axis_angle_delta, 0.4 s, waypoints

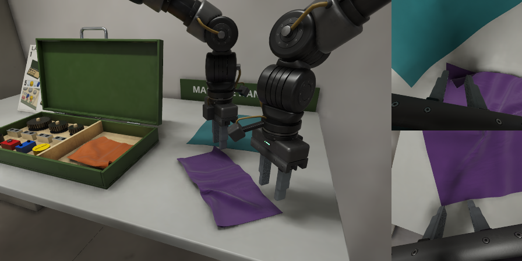R 414 -165 44, 0 0 -100, 56 83 1, 42. L 531 28 42, 1 0 -100, -55 -83 0, 32. Base. Camera -8 -280 367, 73 53 -42, 58 -82 -2

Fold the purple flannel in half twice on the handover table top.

right position: 0.9 5.2 0.9; rotation: -0.63 0.77 0.04 0.1
left position: -9.7 1.1 1.1; rotation: -0.59 -0.81 -0.02 8.5; gripper: 4.1
base: 0.0 0.0 0.0
